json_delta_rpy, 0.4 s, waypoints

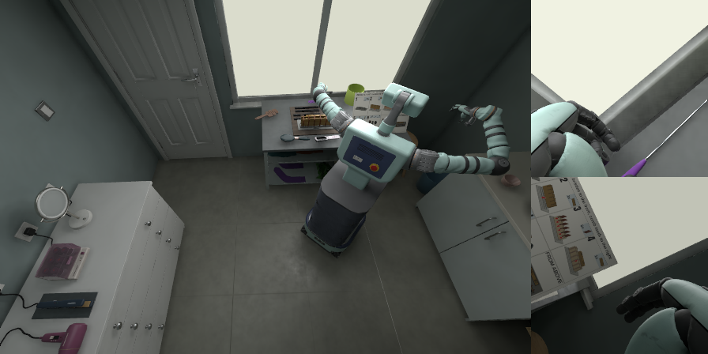R 590 -257 1065, 38 12 -92, 49 82 30, 72, tips 13 -3 105, 17 81 105, 4 82 105. L 602 646 776, 13 -8 -99, -73 -69 -4, 17, tips 14 -18 90, 14 -58 91, 5 -37 62. Base. Camera -936 -106 1996, 41 39 -82, 65 -76 -4

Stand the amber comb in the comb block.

{"right": {"position": {"x": -0.5, "y": -0.3, "z": 0.1}, "thumb": {"thumb_x": 0.1, "thumb_y": 0.1, "thumb_z": 0.0}, "index": {"index_x": 0.0, "index_y": 0.2, "index_z": 0.0}, "middle": {"middle_x": 0.1, "middle_y": -0.3, "middle_z": 0.0}}, "left": {"position": {"x": -104.6, "y": 25.1, "z": 112.8}, "rotation": {"roll": -6.6, "pitch": 0.7, "yaw": 14.5}, "grip": 0.18, "thumb": {"thumb_x": 0.1, "thumb_y": -1.9, "thumb_z": 0.0}, "index": {"index_x": 0.1, "index_y": -0.4, "index_z": 0.0}, "middle": {"middle_x": 0.0, "middle_y": 0.0, "middle_z": 0.1}}}
